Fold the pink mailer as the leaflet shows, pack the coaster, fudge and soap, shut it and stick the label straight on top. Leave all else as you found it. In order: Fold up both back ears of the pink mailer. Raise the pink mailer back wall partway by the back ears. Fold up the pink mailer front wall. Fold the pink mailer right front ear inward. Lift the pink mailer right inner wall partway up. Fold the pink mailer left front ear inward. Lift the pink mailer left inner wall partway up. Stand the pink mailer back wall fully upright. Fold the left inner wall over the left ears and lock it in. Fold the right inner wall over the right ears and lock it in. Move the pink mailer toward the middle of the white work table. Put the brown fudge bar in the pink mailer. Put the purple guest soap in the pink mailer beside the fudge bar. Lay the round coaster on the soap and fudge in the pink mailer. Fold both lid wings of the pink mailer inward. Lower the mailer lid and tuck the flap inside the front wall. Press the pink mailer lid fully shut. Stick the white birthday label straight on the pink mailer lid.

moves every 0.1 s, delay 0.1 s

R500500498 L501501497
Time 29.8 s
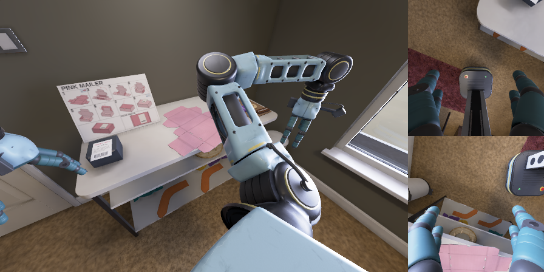C540 R583579352500600500442500419112t519434631i519566631m481566631r481434631e509527335 L413571292499600500558500581112t519566631i519434631m481434631r481566631e410529212 E446539

R501500498
hold
hold
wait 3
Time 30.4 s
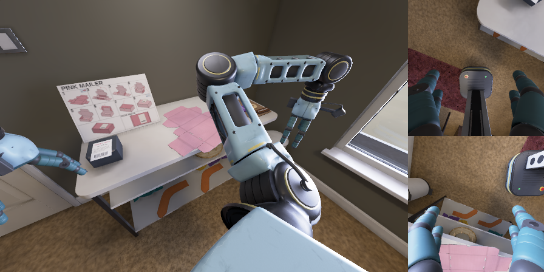C540 R583579352500600500442500419112t519434631i519566631m481566631r481434631e509527335 L413571292500600500558500581112t519566631i519434631m481434631r481566631e410529212 E446539

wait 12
R500498498 L501499497
R500493498e498498502 L501494497e507497514
R501486498e498490502 L501487497e506490514
R501478498e498482502 L500479497e506482514
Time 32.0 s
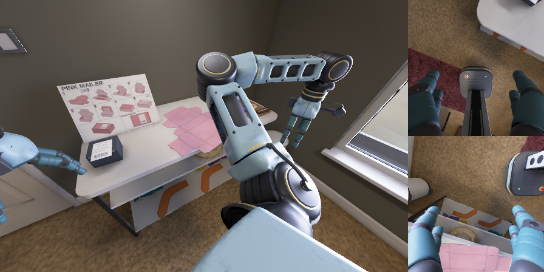C540 R583579352500600500442500419112t519434631i519566631m481566631r481434631e509528335 L413571292500600500558500581112t519566631i519434631m481434631r481566631e410529212 E446539

R501472498e498478501 L501473497e507477515
R501468498e498476501 L501469497e509475515
R501469498e498478501 L501470497e508476515
R501471498e498479501 L500472497e508477515
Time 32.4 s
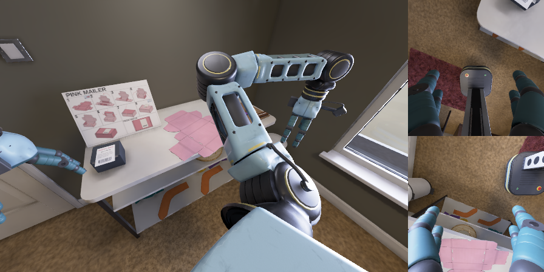C540 R583578351500600500442500419112t519434631i519566631m481566631r481434631e509528335 L413570291500600500558500581112t519566631i519434631m481434631r481566631e410529212 E446539

R500474498e498480502 L500475497e507479515
R500475498e498480502 L500476497e507479515
R501476498e498480502 L501477497e507479515
R501476498e498480502 L501477497e507479515
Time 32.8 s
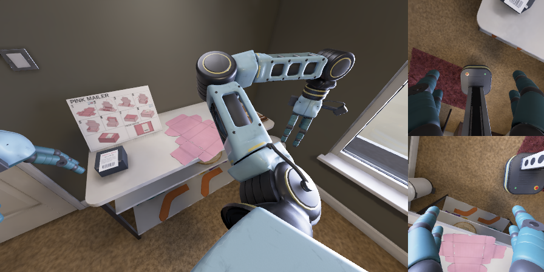C540 R583578351500600500442500419112t519434631i519566631m481566631r481434631e509528335 L413569291500600500558500581112t519566631i519434631m481434631r481566631e410529212 E446539

R501475498e498480502 L501476497e507479516
R501474498e498479502 L501475497e507478516
R501473498e498478502 L501474497e507478516
R501475498e498478502 L501476497e507477516
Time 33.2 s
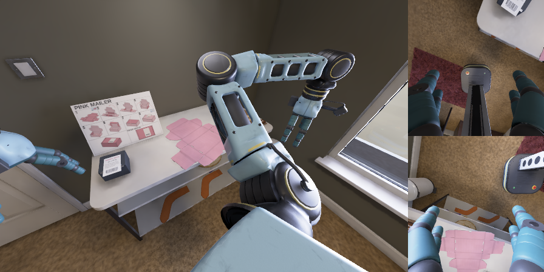C540 R583578351500600500442500419112t519434631i519566631m481566631r481434631e509528334 L413569291500600500558500581112t519566631i519434631m481434631r481566631e410529212 E446539

R501479498e497480502 L501480497e506479515
R500486498e497487502 L500487497e506486515
hold
hold
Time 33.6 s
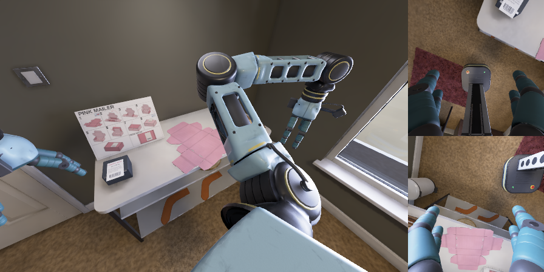C540 R583580351500600500442500419112t519434631i519566631m481566631r481434631e509528335 L413571291499600500558500581112t519566631i519434631m481434631r481566631e410529211 E446539

R501499498
hold
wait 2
L502501497
L505502498501500497500
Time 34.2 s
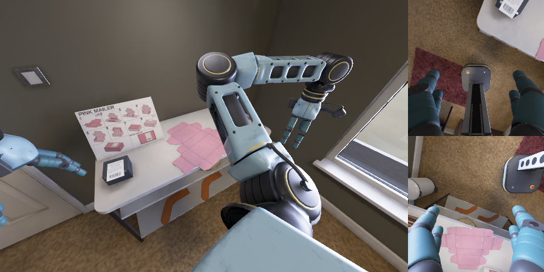C540 R583580351500600500442500419112t519434631i519566631m481566631r481434631e509527334 L413571291500600500558500581112t519566631i519434631m481434631r481566631e410529211 E446539

L512505500503500492500
L522507503506500485500e501512512
L533508506509499477500e498516509
L544505508512497469500e495519506
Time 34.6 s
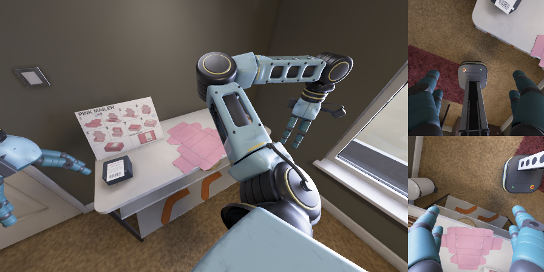C540 R583580351500600500442500419112t519434631i519566631m481566631r481434631e509527334 L417572292508600503558493581112t519566631i519434631m481434631r481566631e408530211 E446539

L553498509513495461500e492525503
L559486510514492453500e490530499
L559470509513487445500e489532498
L552452508511483438500e488537492
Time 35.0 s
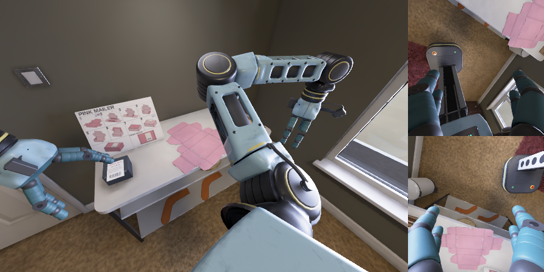C540 R583580351500600500442500419112t519434631i519566631m481566631r481434631e509527335 L435572297547587518544460580112t519566631i519434631m481434631r481566631e404537207 E446539

L537435507508478431500e488539489
L514424505503475426500e489543485
L486420504496472421500e490546480
L458427506489469419500e493545479
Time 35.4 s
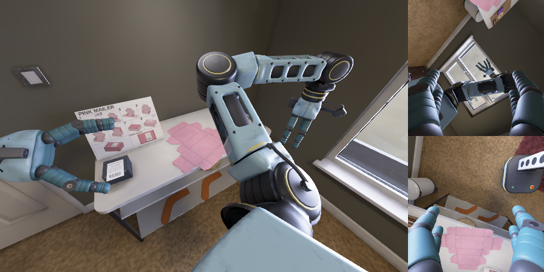C540 R583579351500600500442500419112t519434631i519566631m481566631r481434631e509527334 L450550301586529542483440578112t519566631i519434631m481434631r481566631e399548198 E446539

L442448514482466425500e496535480
L438479523475464436500e499524488
L442509527468465446500e500513494
L448537524462466452500
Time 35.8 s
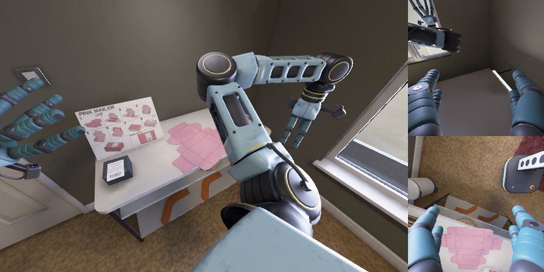C540 R583580351500600500442500419112t519434631i519566631m481566631r481434631e509527335 L434529307560471574422498562112t519566631i519434631m481434631r481566631e397560187 E446539

L455561513456468456500e500505497
L464580498452469460500e500503497
L477594480449472464500e500500497
L491601463447476469500e500500497
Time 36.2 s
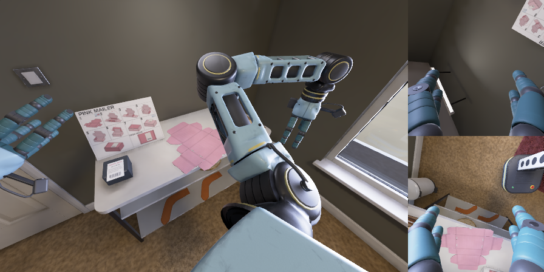C540 R583579351500600500442500419112t519434631i519566631m481566631r481434631e509527335 L416546314513494599423562514112t519566631i519434631m481434631r481566631e396563181 E446539

L504601447446479473500e500498499
L514595434446483478500e500500501
L520584424447486482500e500500504
L523571417449490486500e500502505
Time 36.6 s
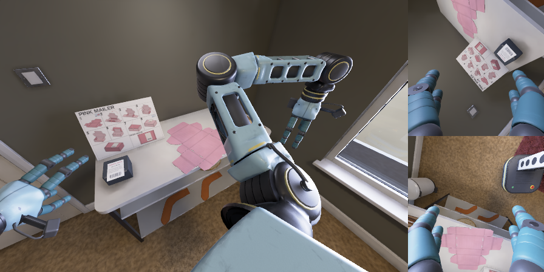C540 R583580351500600500442500419112t519434631i519566631m481566631r481434631e509527335 L414582299495552585453574452112t519566631i519434631m481434631r481566631e397563175 E446539

L524556415452493489500
L523543417457495492500
L520530424462497495500
L516520434468499497500e499502510
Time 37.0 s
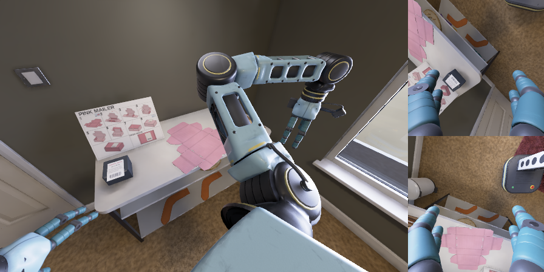C540 R583580351500600500442500419112t519434631i519566631m481566631r481434631e509527335 L423604270499590544469541414112t519566631i519434631m481434631r481566631e397563171 E446539

L512513447474500498500e498504511
L508508460481500498500
L505505474487500499500
L502502486
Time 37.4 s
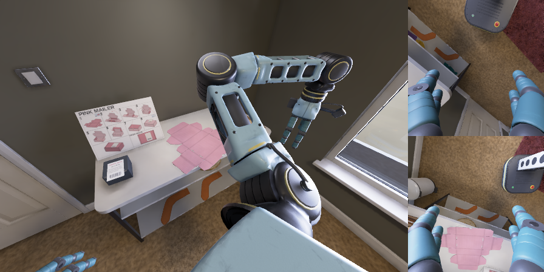C540 R583579351500600500442500419112t519434631i519566631m481566631r481434631e509527335 L428610250502599513471513405112t519566631i519434631m481434631r481566631e397563169 E446539

L501501494
hold
hold
hold
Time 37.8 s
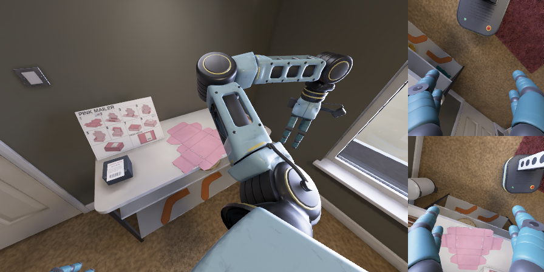C540 R583579351500600500442500419112t519434631i519566631m481566631r481434631e509527335 L428610247502600506471507405112t519566631i519434631m481434631r481566631e397563170 E446539

hold
L500501496
hold
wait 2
L500501498
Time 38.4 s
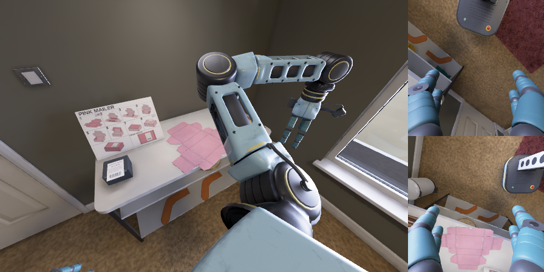C540 R583579351500600500442500419112t519434631i519566631m481566631r481434631e509527335 L428610246502600506471507405112t519566631i519434631m481434631r481566631e397563169 E446539

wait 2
R501500497
R502499497500500499500
R504498496500499497500
R506496496499498494500e493514504
R508494495498497492500e490519505
R510491494497496489500e490524506
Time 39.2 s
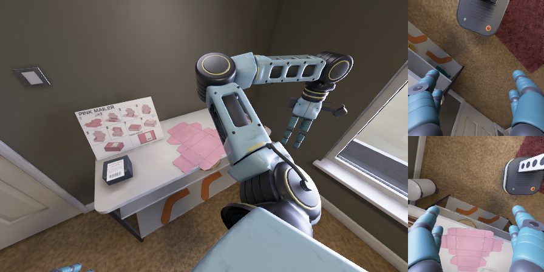C540 R584579351503600500443501418112t519434631i519566631m481566631r481434631e509528335 L428610246502600506471507405112t519566631i519434631m481434631r481566631e397563169 E446539

R511489493497495487500e489527506
R512486493496495485500e488531506
R512484493495494484500e488535506
R513481493494492481500e489539505
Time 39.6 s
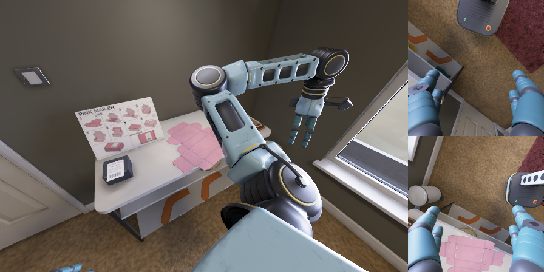C540 R588575349517598496448506415112t519434631i519566631m481566631r481434631e506535337 L428610246502600506471507405112t519566631i519434631m481434631r481566631e397563169 E446539

R512478493493491479500e487543503
R510474495492489477500e489548502
R507471496490489476500e490551501
R504469498488487474500e493556498
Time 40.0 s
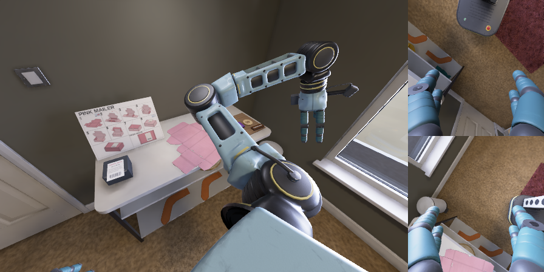C540 R592568348541591492459511409112t519434631i519566631m481566631r481434631e502548338 L428610246502600506471507405112t519566631i519434631m481434631r481566631e397563169 E446539

R500466501486486472500e495559495
R495465503484485471500e499562492
R489465506482484470500e505565489
R483466509479483468500e511566485
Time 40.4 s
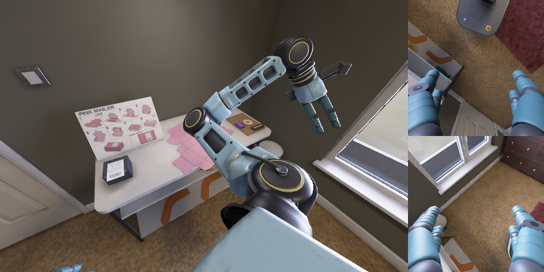C540 R593555348570571489478506403112t519434631i519566631m481566631r481434631e501566337 L428610246502600506471507405112t519566631i519434631m481434631r481566631e398563169 E446539

R477468513477482467500e516568480
R470472516474482466500e521567476
R463478519472482466500e528565471
R456485521469482465500e534563467
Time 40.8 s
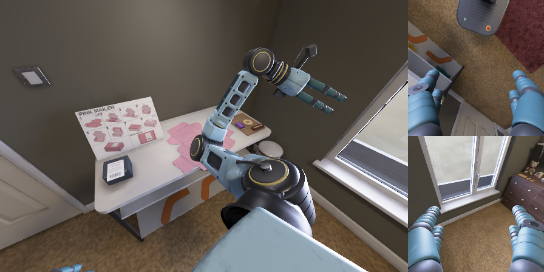C540 R586543353593535492498485401112t519434631i519566631m481566631r481434631e505589331 L428610246502600506471507405112t519566631i519434631m481434631r481566631e398563169 E446539

R451494523466483464500e541558462
R447505524464483463500e547553458
R444517523462484463500e552545454
R443529521460485462500e557537451
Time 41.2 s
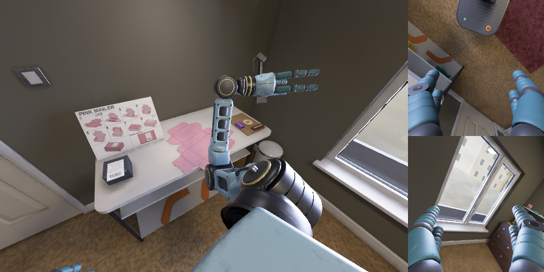C540 R570539362599492508502447415112t519434631i519566631m481566631r481434631e518610319 L428610246502600506471507405112t519566631i519434631m481434631r481566631e398563169 E446539

R444542518458486461500e560528449
R447554513457487461500e563519448
R452566507455488461500e564508447
R458577499454489460500e564498447
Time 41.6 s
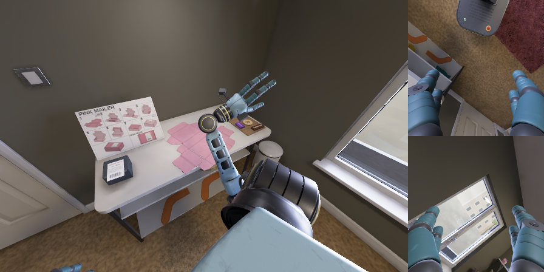C540 R549550370583459538481416449112t519434631i519566631m481566631r481434631e540622299 L428610246502600506471507405112t519566631i519434631m481434631r481566631e398563169 E446539

R463588491453488460500e563488446
R455598483454479459500e560479448
R408586478464456459500e549476469
R346540470487430466500e527484513
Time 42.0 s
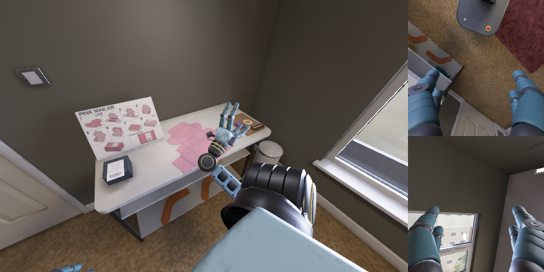C540 R533579369551457574443418491112t519434631i519566631m481566631r481434631e564618278 L428610246502600506471507405112t519566631i519434631m481434631r481566631e397563170 E446539

R300481450513413473500e501495564
R295445421532408475500e482495598
R321447394543412468500e474482612
R362479384546423458500e475463611
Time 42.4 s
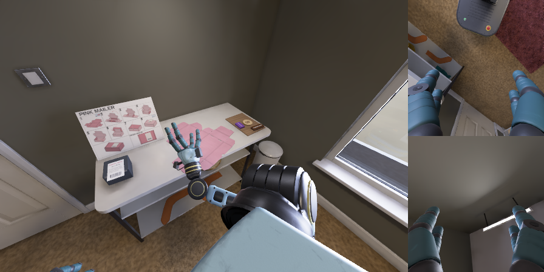C540 R472581355460451577447444437112t519434631i519566631m481566631r481434631e568615290 L428610247502600506471507405112t519566631i519434631m481434631r481566631e397563170 E446539

R403519398545438448500e477448602
R437551429539454443500
R463567466528470442500e478438574
R480567493513483443500e476443560 L500501498
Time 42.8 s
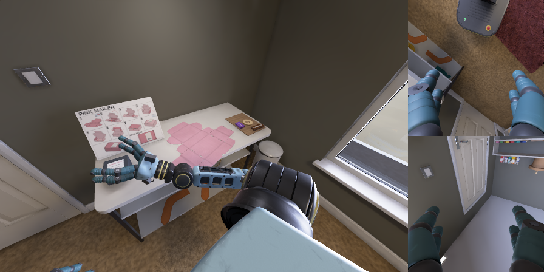C540 R431582318404471496503503400112t519434631i519566631m481566631r481434631e560605319 L428610246502600506471507405112t519566631i519434631m481434631r481566631e398563170 E446539

R489557503499493447500e471454547
R494544498489499451500e465465536
R497534489484502455500e460478525
R502526481483503457500e458486517
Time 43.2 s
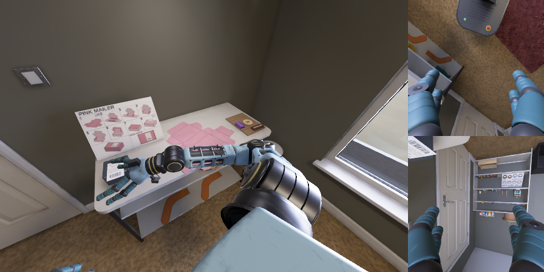C540 R425605316408533480520499402112t519434631i519566631m481566631r481434631e552591334 L428610246502600506471507405112t519566631i519434631m481434631r481566631e398563169 E446539

R507520477485503459500e457488513
R513514478489504461500e459486511
R518509482493505463500e462484510
R521504487497505465500e465483508
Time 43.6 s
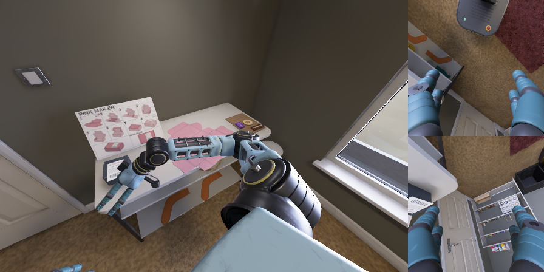C540 R427614310432569474509473404112t519434631i519566631m481566631r481434631e539586340 L428610246502600506471507405112t519566631i519434631m481434631r481566631e398563169 E446539

R523500492500506467500e468482507
R523497495503506470500e471482505
R523494498505506473500e474481504
R522492500506506476500e478482503
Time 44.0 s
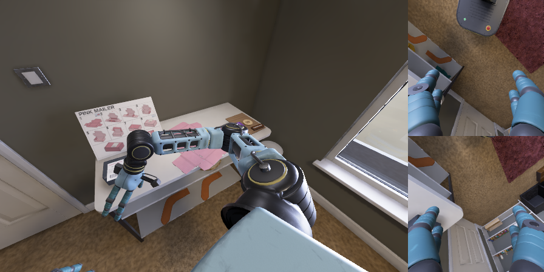C540 R436615308463590477490472405112t519434631i519566631m481566631r481434631e528579342 L428610246502600506471507405112t519566631i519434631m481434631r481566631e398563169 E446539

R520491502507506479500e481483502
R518491503507505483500e485486501
R515491503506504486500e489488501
R512492502505504489500e490491500
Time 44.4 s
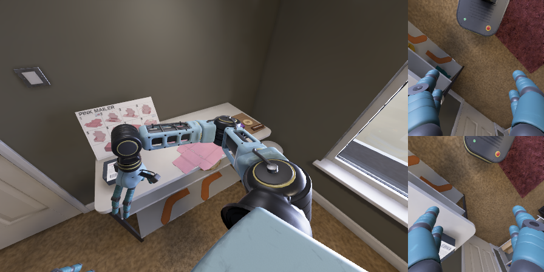C540 R444613310486598487476484404112t519434631i519566631m481566631r481434631e521573343 L428610246502600506471507405112t519566631i519434631m481434631r481566631e398563169 E446539

R508493501504503492500e493493500
R505495500503502495500
R503498499502501497500
hold
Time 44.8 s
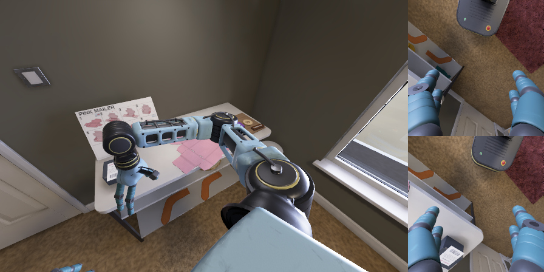C540 R448610311497600492471492405112t519434631i519566631m481566631r481434631e518570343 L428610246502600506471507405112t519566631i519434631m481434631r481566631e398563169 E446539

hold
hold
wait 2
R500500496
hold
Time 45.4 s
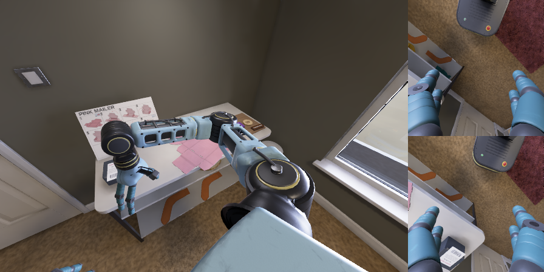C540 R448610311498600493471493405112t519434631i519566631m481566631r481434631e518569343 L428610246502600506471507405112t519566631i519434631m481434631r481566631e398563169 E446539

R501500496
hold
hold
hold
R500502498t500502500i500499500m500499500r500501500 L500503498t500498500i500501500m500501500r500498500
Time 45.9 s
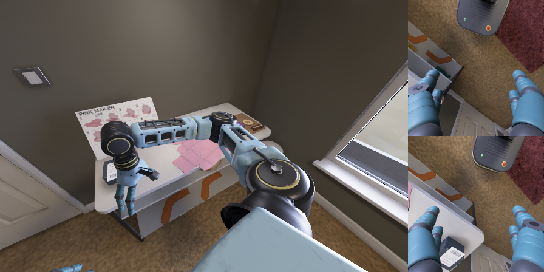C540 R448610311498600493471493405112t519434631i519566631m481566631r481434631e518569343 L428610246502600506471507405112t519566631i519434631m481434631r481566631e398563169 E446539

R500505498t500506502i500491503m500491503r500509503 L500505498t500494502i500509503m500509503r500491503
R500507498t500504500i500495500m500495500r500505500 L500507498t500496500i500505500m500505500r500495500
R500507498t500506502i500490503m500490503r500510503 L500507498t500494502i500510503m500510503r500490503
R500507498t500515503i500477504m500477504r500523504 L500508498t500485503i500523504m500523504r500477504
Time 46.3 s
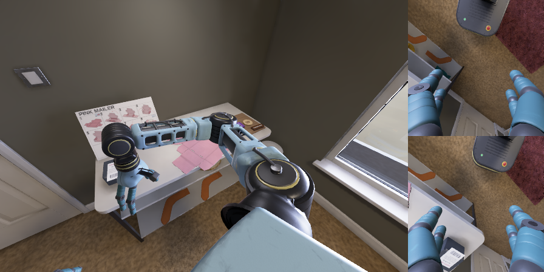C540 R448612311498600493471493405106t519439632i519560632m481560632r481440632e518570343 L428612246502600506471507405105t519561632i519440632m481440632r481560632e398564169 E446539

R501507498t500503499i500499499m500499499r500501499 L500508498t500497499i500501499m500501499r500499499
R501507498t500499498 L501508497t500501498i500497497
R501507497t500496497i500509496m500509496r500491496 L500507497t500504497i500491496m500491496r500509496
R500507497t500501499i500503498m500503498r500497498 L500507498t500499499i500497498m500497498r500503498
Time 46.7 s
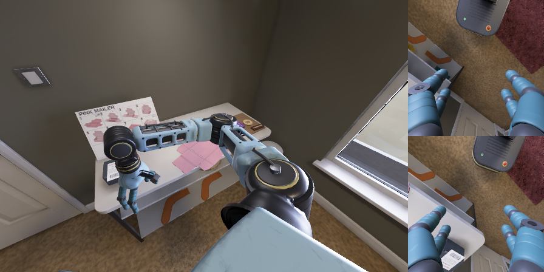C540 R448614311498600493471493405095t519443632i519555633m481555633r481445633e518571343 L428614246502600506471507405095t519557632i519445633m481445633r481555633e398565169 E446539

R500507497t500504500i500499499m500499499r500501499 L500507498t500496500i500502499m500501499r500499499
R500507498t500504499i500497499m500497499r500503499 L501507498t500496500i500504500m500503500r500497500
R500506498t500504500i500497500m500497500r500503500 L501507498t500496500m500503500r500497500
R500506498t500504500i500496500m500496500r500504500 L500508498t500496500i500504500m500504500r500496500
